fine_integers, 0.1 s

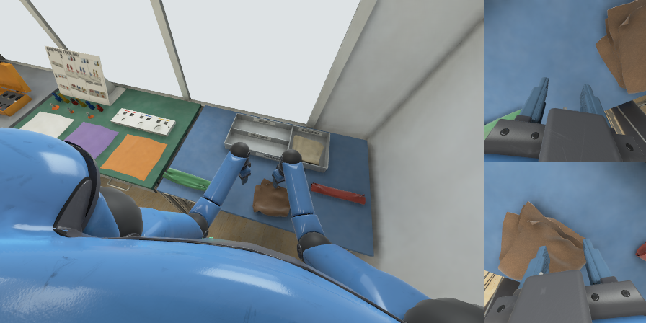R 502 -51 75, 0 0 -100, 65 -76 0, 54. L 470 142 87, 0 -1 -100, -65 -76 0, 51. Base. Camera 95 20 897, 49 15 -86, 29 -96 0
50219,-5135,7499,29486,10828,-28,5365,47018,14170,8656,29396,-10921,72,5124,0,0,0

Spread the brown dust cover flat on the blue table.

50824,-4407,7099,30199,8614,41,5365,47396,14571,8537,30033,-9041,74,5124,-2,3,2
